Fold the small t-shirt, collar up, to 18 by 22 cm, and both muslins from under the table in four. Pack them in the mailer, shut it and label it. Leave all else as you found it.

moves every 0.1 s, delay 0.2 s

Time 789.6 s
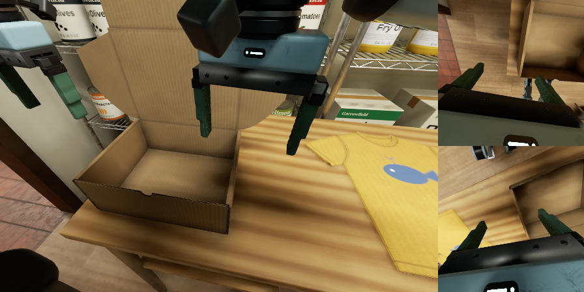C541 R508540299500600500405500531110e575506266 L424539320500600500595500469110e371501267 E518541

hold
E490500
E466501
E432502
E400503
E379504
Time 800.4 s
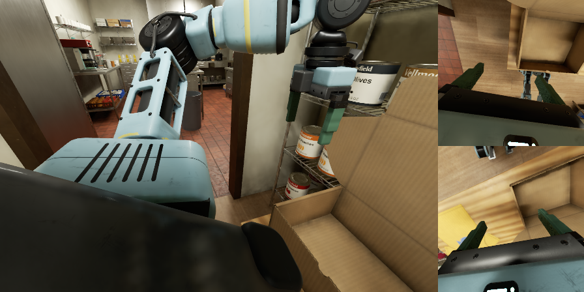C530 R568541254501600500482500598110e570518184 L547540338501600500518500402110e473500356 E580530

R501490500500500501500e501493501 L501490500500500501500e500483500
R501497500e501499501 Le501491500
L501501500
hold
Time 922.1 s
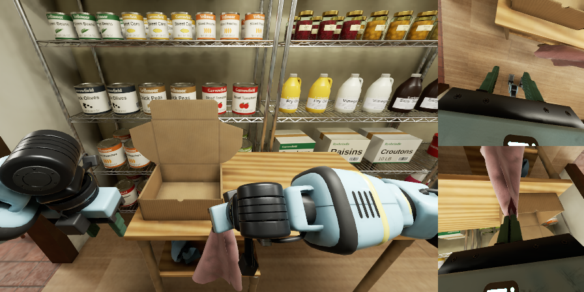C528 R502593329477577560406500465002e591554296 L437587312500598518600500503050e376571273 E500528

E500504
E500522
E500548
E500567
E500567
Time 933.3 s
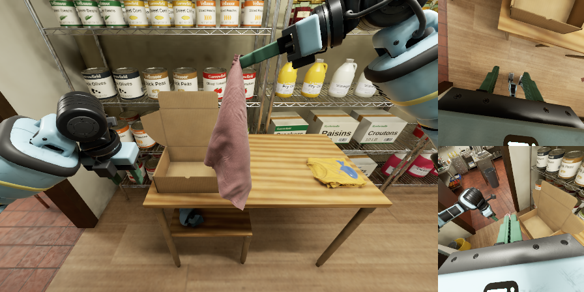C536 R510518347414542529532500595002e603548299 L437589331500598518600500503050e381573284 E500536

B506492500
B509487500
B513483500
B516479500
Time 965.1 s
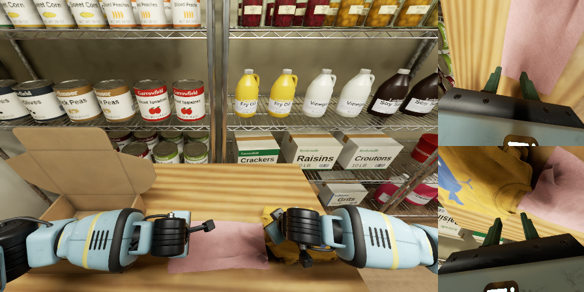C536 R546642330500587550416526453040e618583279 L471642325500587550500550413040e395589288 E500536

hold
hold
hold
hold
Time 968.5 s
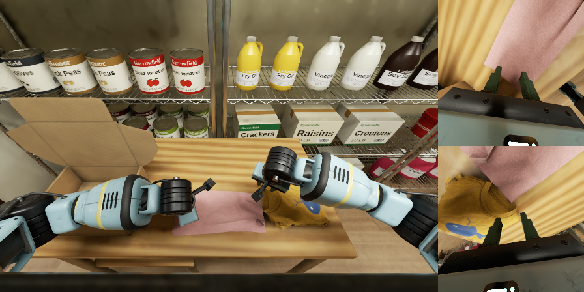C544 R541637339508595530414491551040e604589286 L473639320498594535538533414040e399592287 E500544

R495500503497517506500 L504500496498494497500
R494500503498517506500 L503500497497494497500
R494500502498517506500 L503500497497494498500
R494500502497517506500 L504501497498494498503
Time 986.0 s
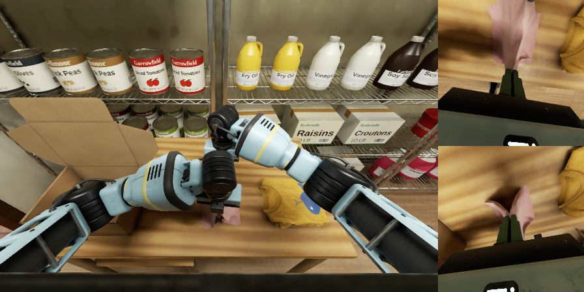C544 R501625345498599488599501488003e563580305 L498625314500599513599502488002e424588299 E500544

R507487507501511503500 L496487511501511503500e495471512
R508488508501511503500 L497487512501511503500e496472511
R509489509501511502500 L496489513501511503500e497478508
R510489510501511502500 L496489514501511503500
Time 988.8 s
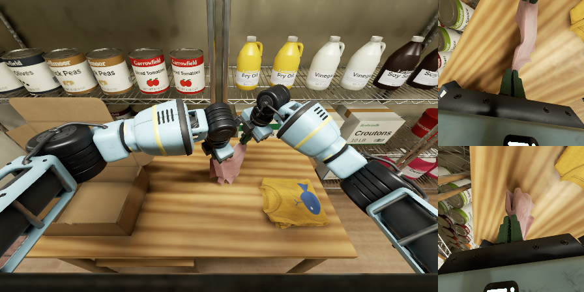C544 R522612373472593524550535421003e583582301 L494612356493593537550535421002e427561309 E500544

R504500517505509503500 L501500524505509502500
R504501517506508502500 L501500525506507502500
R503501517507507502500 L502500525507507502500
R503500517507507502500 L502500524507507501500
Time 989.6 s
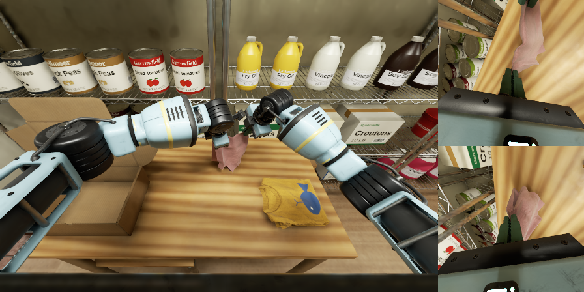C544 R525612387474585545527552419003e582583300 L496612377497585553527552419002e431560309 E500544

R504502518506507502500 L502501525507507501500e508499500
R504502518506507502500 L502501526507507501500e508499500
R504501519507507501500 L502501526507507501500
R503503518507507501500 L503503525506507501500
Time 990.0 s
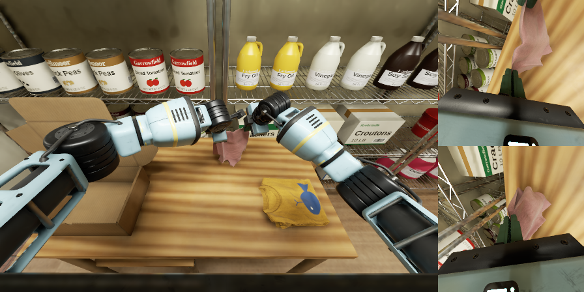C544 R527613395477580556518560422003e580584301 L496613389501579561518560422002e435560309 E500544

R503501519507507502500 L502501527507507501500
R504501519507507502500 L502501527507507501500
R504502520507507501500 L503503526507507502500
R503502519506507501500 L503502526507506501500
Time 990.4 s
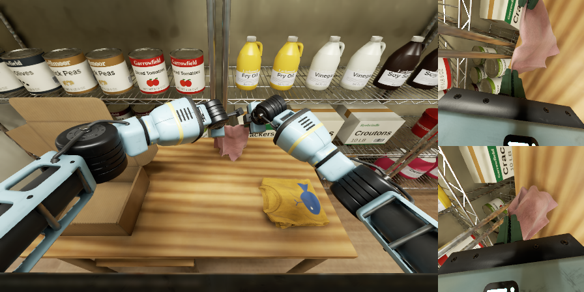C544 R528614403481573565509568427003e576584301 L497614400506573568509568427002e440562309 E500544

R503502515505506501500 L503501521506505501500
R502501511504504501500 L501500515504504501500
R502500506 L501500508
hold
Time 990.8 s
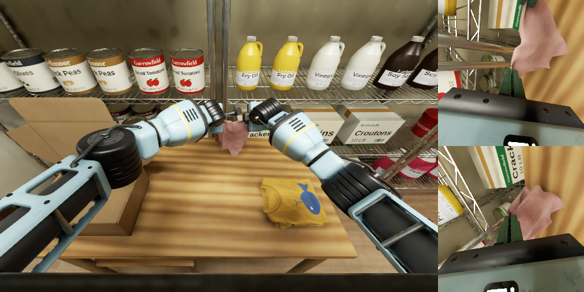C544 R529615410487567573501573432003e572583302 L498615410511567574501574433002e448564308 E500544

hold
hold
hold
hold
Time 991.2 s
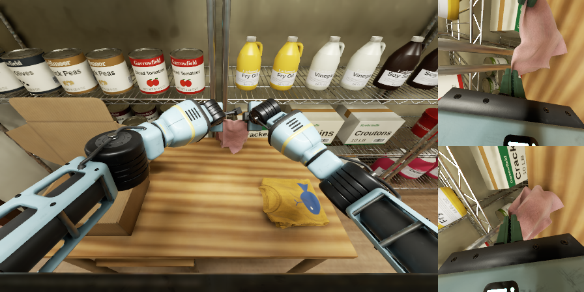C544 R530615411487567574500574433003e571583302 L498615411512566574500575433002e450564308 E500544

hold
hold
hold
hold
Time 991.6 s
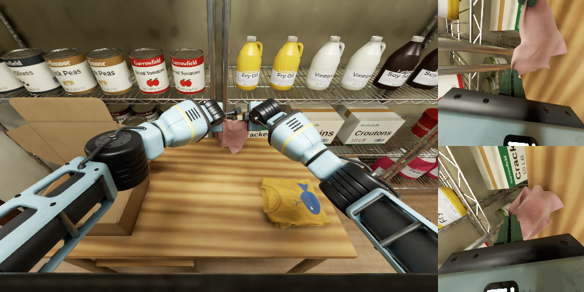C544 R530615411487567573500574433003e571583302 L498615411512566574500574433002e450564308 E500544

hold
R500504497 L500504497499500500500
R500509493499500500500 L500509493498500500500
R500514488497500500500 L500515488497500500500
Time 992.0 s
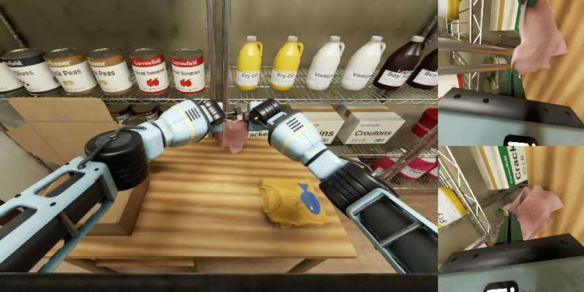C544 R530615411487567574500574433003e572584302 L498615411512566574500574433002e449564308 E500544

R499516484496501500500 L501517484496500500500
R500516481495501500500 L501516481495500500500
R500514479495500500500 L500513479495500500500
R500512478495500500500 L500512477495500500500e482500501
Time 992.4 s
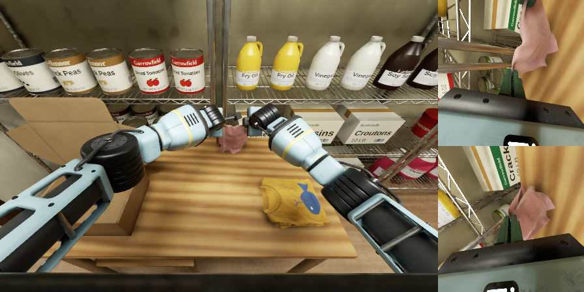C544 R530621405488570571500571430003e574588299 L498621405512570571500571430002e444567308 E500544

R500513477495500500500 L500512476495500500500
R500512478495500501500 L499512478495500500500
R500513478494500500500 L500514478494500500500
R500515479494500500500 L500515479494500500500
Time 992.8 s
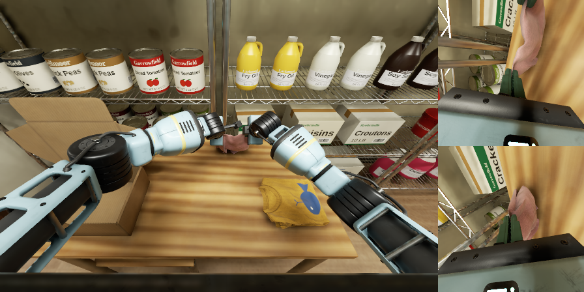C544 R530626396488575565500566425003e579593296 L498626396512575565500566425002e437568308 E500544

R500515480494500500500 L500515479494500500500
R500516480494500500500 L500516480494500500500
R500516480494500500500 L500516480494500500500
R500517480494500500500 L500517480494500500500
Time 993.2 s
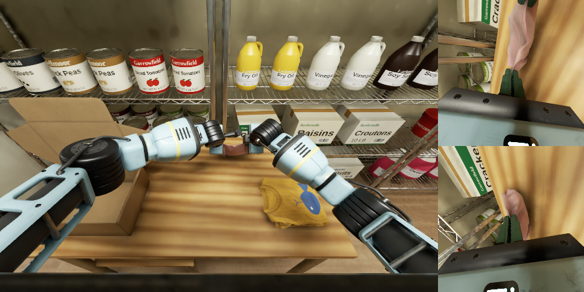C544 R530632387488580559500559419003e582597292 L498632387512580559501559419002e434571307 E500544

R500517480494500500500 L499517480493500500500
R500517481493500500500 L500517481493500500500
R500518481493500500500 L500518481494500500500e497504498
R500518482494500500500 L500518482494500500500
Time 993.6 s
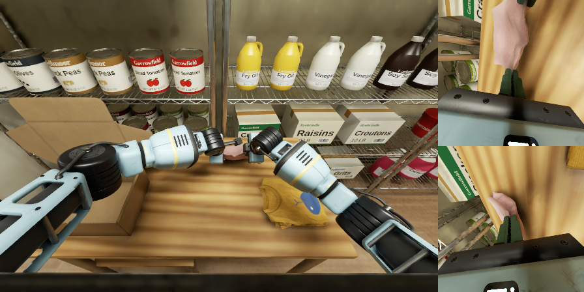C544 R530640378488585551500552414003e583600289 L498640378512585551501551414002e432574306 E500544

R500520482494500500500 L500518482494500500500
R500520483494500500500 L500520482494500500500
R500519483494500500500 L500520483494500500500
R500516486495500500500 L500516487495500500500
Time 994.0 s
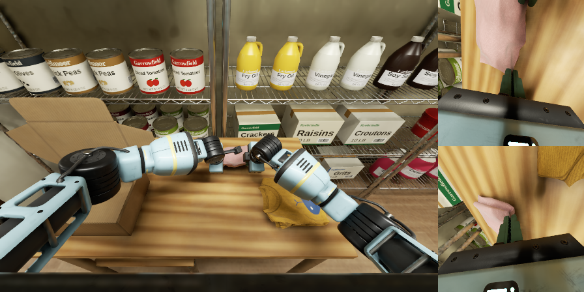C544 R530648371488589543500544410003e584603286 L498648370512589544501544410002e431577305 E500544

R500512490496500500500 L500511491496500500500
R500507495 L500506495
hold
hold
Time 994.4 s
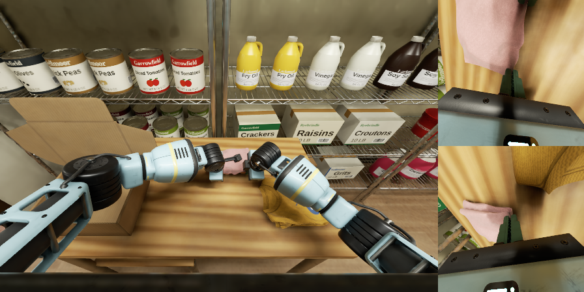C544 R530654365488592537500538407003e584605284 L498654365512592537501538407002e431579304 E500544

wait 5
R500501499 L500500500
R500502498500500500513 L500501498500500500514
R500501497 L500501497
R500499496500500500519 L499500496500500500523
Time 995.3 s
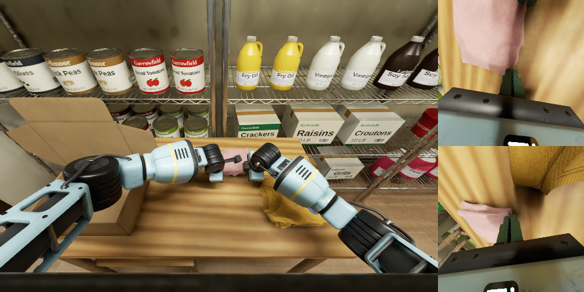C544 R530654365488592537500538407005e584605284 L498654365512592537501538407002e431579304 E500544

R500497495 L499498495
R500496494500500500507 L500496494500500500506
R500495494 L501494494
R501493494500500500504 L500492495500500500504
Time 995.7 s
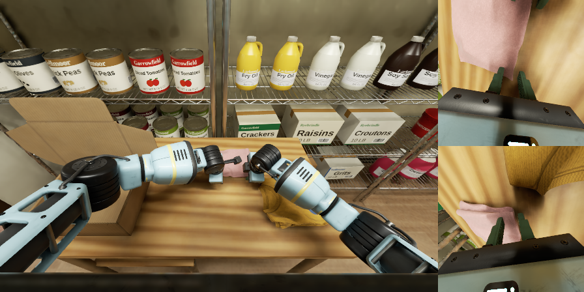C544 R530653363488592537500538407036e586605283 L498654363512592537501538407035e429579304 E500544

R500487492 L500486493
R500480490 L500479490
R500472488 L500472487
R500470488 L499471487e489483504
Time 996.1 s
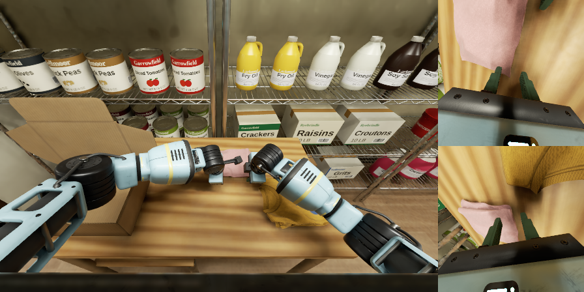C544 R530649360488592538500538407040e588605282 L498649360512592538501538407040e426577304 E500544

R500480492 L499480492
R500493497
hold
hold
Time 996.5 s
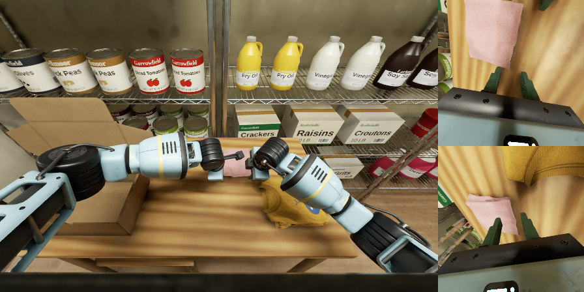C544 R530639356488592538500538408040e590604283 L498639356512592538501538407040e423572306 E500544

hold
hold
R500498499500496499500 L499499498500499500500
R501496498499492498500 L497497496500497499500
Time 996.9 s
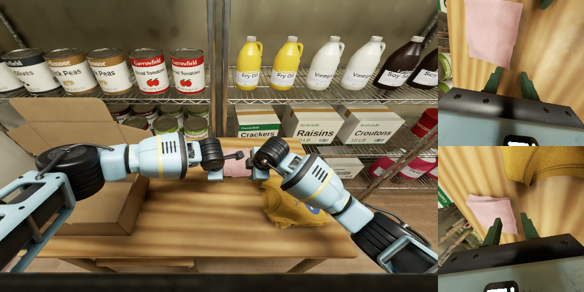C544 R530639356488592538500538407040e590604283 L498639356512592537501538407040e423572306 E500544

R503493497499487496500 L494495494499495498500
R504492496499484494500 L492494493498494498500
R505491495499482494500 L492493492498493499500
R505491495499482494500 L492493492499493499500
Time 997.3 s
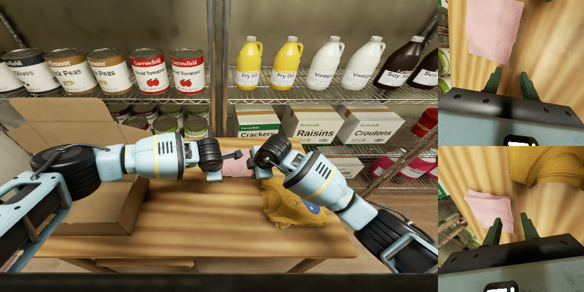C544 R531637355487593534518536409040e593601284 L496637354512592537507536407040e420572305 E500544

R505491495499482494500 L493494492499494498500
R504492495499482494500 L493494492499494498500
R505492496499482493500 L492494493498493498500
R505493495498482493500 L493494493498493498500
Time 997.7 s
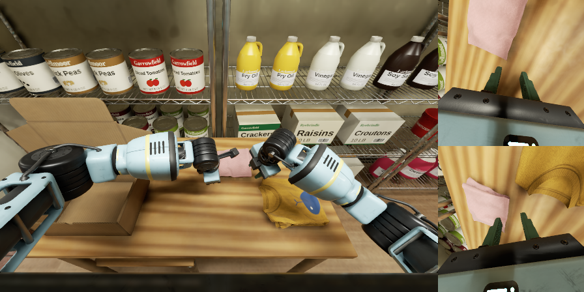C544 R533633353487595529545532417040e596596286 L493634350510593537517535408040e416571304 E500544

R505493495498482494500 L493495493498493498500
R505493495499483494500 L493495493499494498500
R505493495499483494500 L493495493499494498500
R505494495499482494500 L493495494498493499500
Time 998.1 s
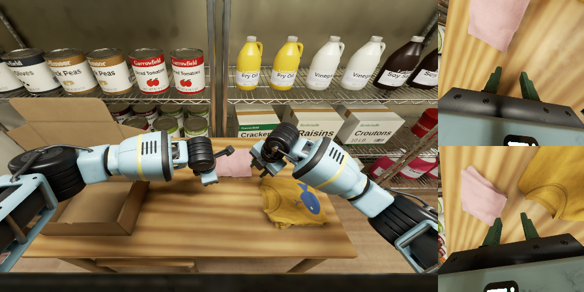C544 R535630351489596524568525432040e598592288 L490632347510593535528532409040e412571303 E500544

R505495495499482494500 L494495495498493499500
R505495495499482495500 L495495495499494498500
R505494496500482496500 L495496494499494498500
R505496495500481496500 L494496495499494498500
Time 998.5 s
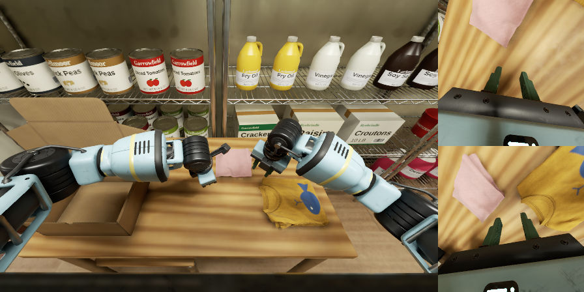C544 R537627349491598520586518452040e600588289 L487630345508594534537529412040e410571303 E500544

R505496495500481496500 L495496495499494499500
R506495495500482495500 L494496495499494499500
R506496495500482495500 L495496495500494498500
R505496495500482496500 L494496496500494498500
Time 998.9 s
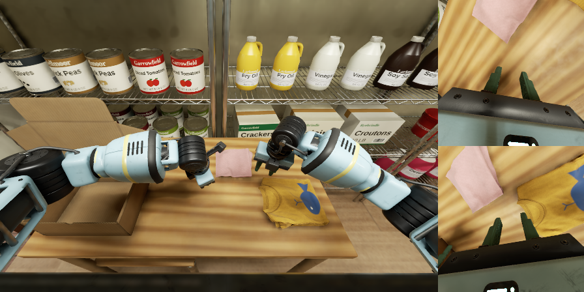C544 R540625346492598518597512478040e603585290 L485628342507594534546527415040e407571302 E500544

R506496495500482496500 L495496496499494499500
R506496495500481496500 L495496496499494499500e496497500
R506497495500481495500 L496497496499494498500e495497500
R506497495500482495500 L495497496499494498500
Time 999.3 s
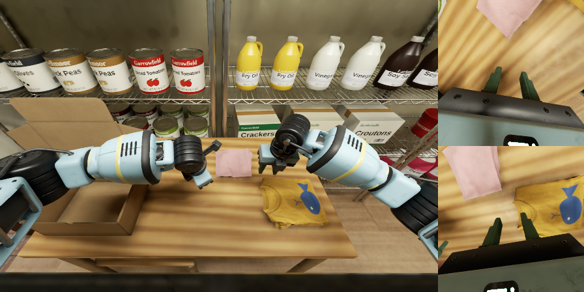C544 R542624344494598516600506506040e606583289 L483626340506594534554525420040e405571301 E500544

R505496495500482496500 L495496496499494498500
R505496494500482496500 L495496496499494499500
R505497494500482496500 L496497496499494499500
R505497495499482495500 L496497496500493498500
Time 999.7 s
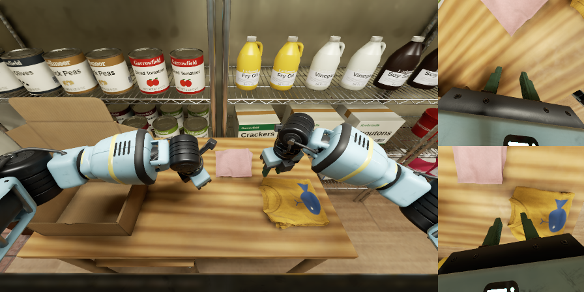C544 R545622342496599515595499532040e608580289 L481625338506594533561523424040e403571300 E500544

R504497495499481495500 L495497496500493498500
R503497495500481496500 L495497496499494498500
R503497495501482496500 L495497496499494499500
R503497496500483497500 L496497496499495499500
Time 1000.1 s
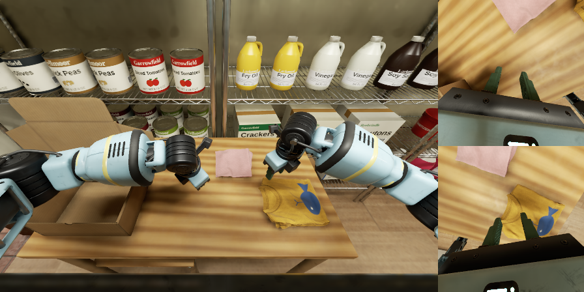C544 R546621339499599514582493557040e610577289 L479623337505594533569520431040e402571299 E500544

R502498498500489498500
L499499500500499500500
hold
hold
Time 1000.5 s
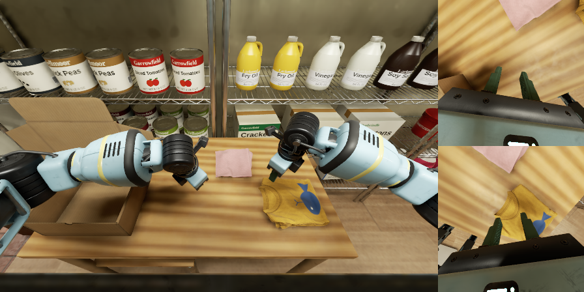C544 R547620338500599514571490570040e611576289 L477622336504594533573519434040e401571299 E500544

R501499498500493499500 L498499498500497499500
R501498496500485497500e504492499 L496497497499495499500
R502497495500481497500e505491499 L496497496499495499500
R502497495501481497500 L496497496499494499500
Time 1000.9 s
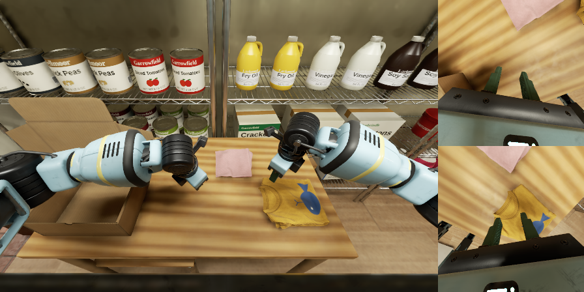C544 R547620338500599514563489577040e612575289 L477622335504595532575519437040e400571299 E500544

R503499494500481497500 L496499496499494499500
R502497495501481497500 L496496497500494499500
R502498495500482497500 L496497496499494499500
R501498495500482497500 L496497496499494499500
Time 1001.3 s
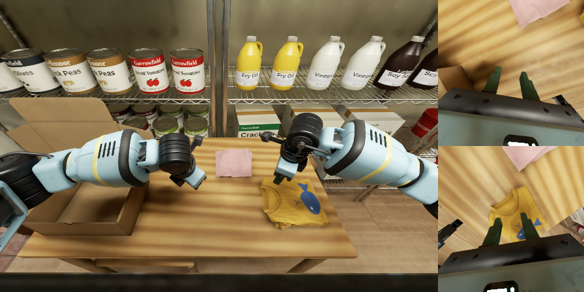C544 R548618336500599515538486591040e614572288 L475621334503595532581517443040e399571298 E500544

R502497495500481497500 L496497496499495499500
R502498495501481497500 L496497496499495499500
R501498495501481497500 L495497497500494499500
R501498495500481497500 L495497497500494499500
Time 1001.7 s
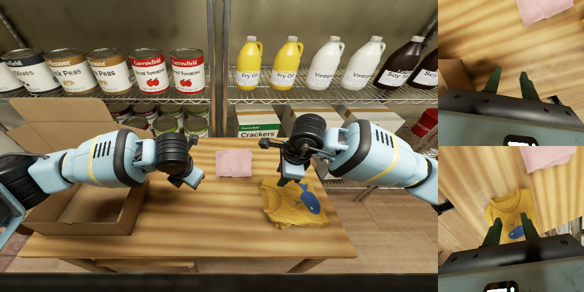C544 R549618333500599516510484598040e616571287 L473619332502595531585515450040e398571297 E500544

R501497495500482497500 L496497497499494499500
R500497495501482497500 L496497496499494499500
R500498495501481497500 L495497496499494499500
R500498495500481497500 L495497496499495499500
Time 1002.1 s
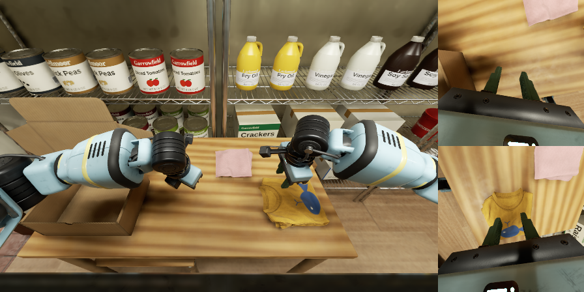C544 R549616331500599517482484597040e617569286 L471618330500595530590513458040e397571297 E500544

R500497495500482497500 L495496496500494499500
R500497495501482496500 L495496496500494498500
R499497494501482495500 L494496495499493498500
R499497495501482495500 L494497495499493498500
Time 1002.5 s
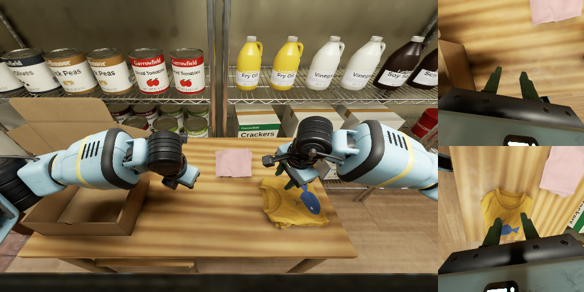C544 R549615329501598518455484588040e618567286 L469616329500595530593511466040e395572295 E500544

R498497495502482495500 L494497495499493498500
R498497495502482494500 L494496496499493498500
R498497495502482494500 L494496496499493498500
R497497495502482495500 L493496495499493498500e494496497
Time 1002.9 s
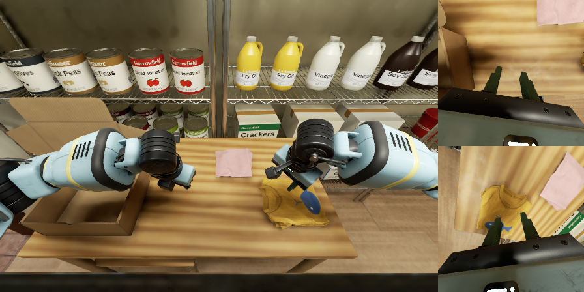C544 R549614327503598521432487572040e618566287 L466615327500596528597508476040e392572294 E500544

R497497495502482495500 L493496494499493498500
R496496495502482494500 L493495495500493498500
R495496495502482494500 L493496495499493498500
R495497495502482495500 L493496495499493498500
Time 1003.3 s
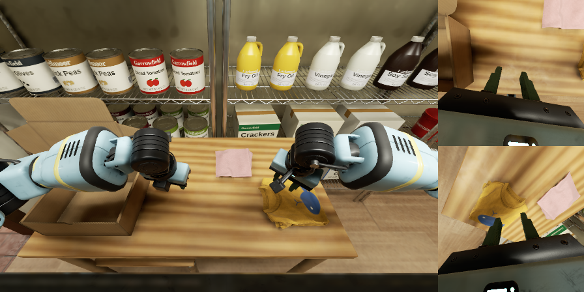C544 R547613325505597525414491551040e618564287 L464613324500596527599504486040e390571293 E500544

R495497495502482495500 L493496495499492498500
R495496495502483495500 L493496494499493498500
R496497496501486495500 L494496495500495499500
R497498497501490496500 L495497497500496499500
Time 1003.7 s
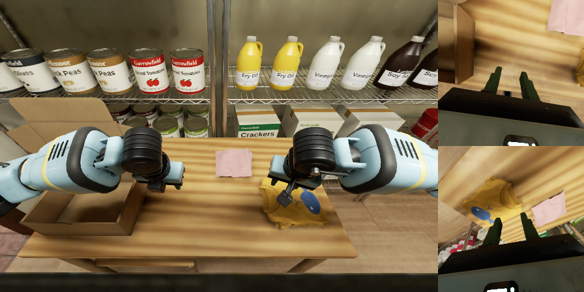C544 R545611322505595529404497526040e617563288 L461611322500597526600501497040e387571291 E500544

hold
R500499499500498500500
R500500500 L500500500
hold
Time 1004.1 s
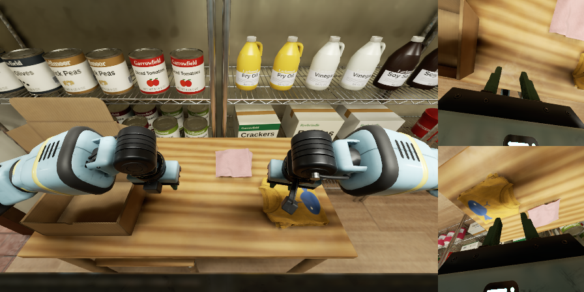C544 R544610322506595531401500517040e617562289 L459610321500597526600500501040e386571290 E500544

hold
B498502500
B495505500
B492509500
B489513500
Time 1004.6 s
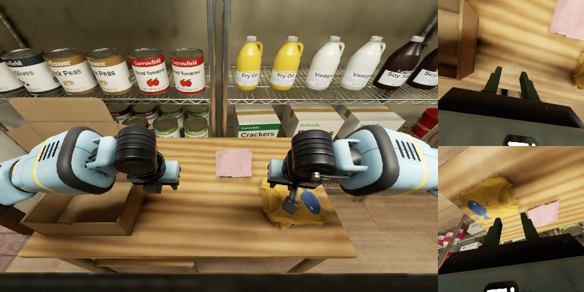C544 R544611321505595530401500517040e616562288 L459610321499597526600500500040e385570289 E500544

B486517500
B483520500
B480523500
B477526500
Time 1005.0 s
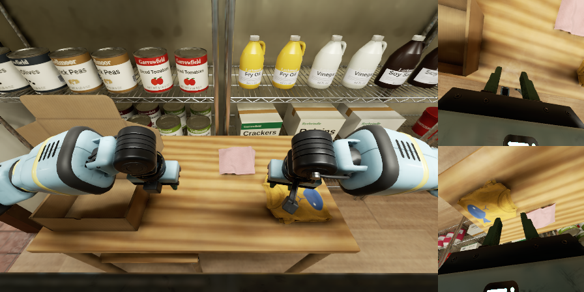C544 R544611322505595530401500517040e615562288 L459610321499597526600500500040e384570288 E500544

B475528499
B473531499
B471533500
B469535500
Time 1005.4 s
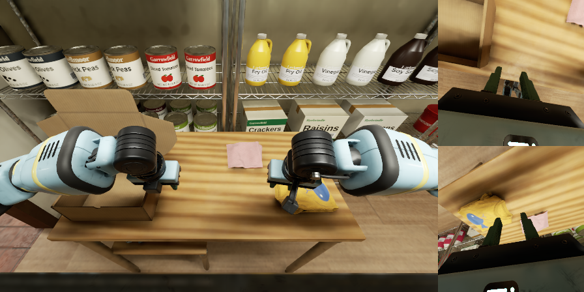C544 R544610322505595530401500517040e615562287 L459610321500597526600500500040e384570288 E500544

B468537500
B467538500
B467538500
B466539499
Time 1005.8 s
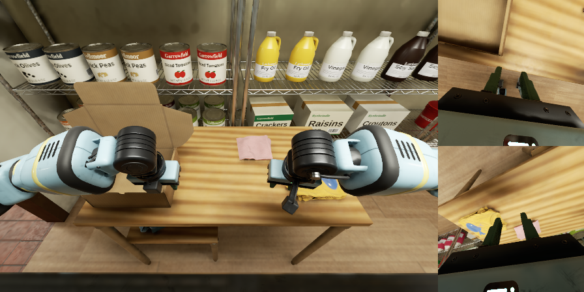C544 R544610322505595530401500517040e615562287 L459610321500597526600500500040e384570288 E500544

B466539499
B466539500
B466539500
B467538500
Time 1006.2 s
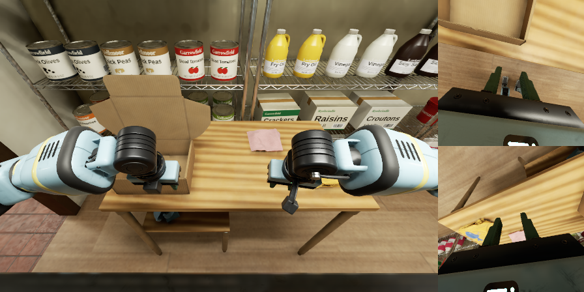C544 R544610322505595530401500517040e615562287 L459610321500597526600500500040e384570288 E500544

B468536500
B470534500
B472532499
B474530499
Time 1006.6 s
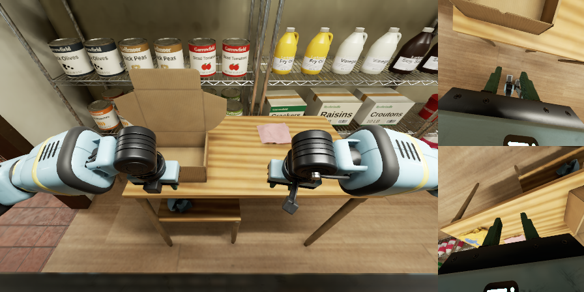C544 R544610322506595530401500517040e615562287 L459610321500597526600500500040e384570288 E500544

B476528500
B478525500
B481522500
B484518500
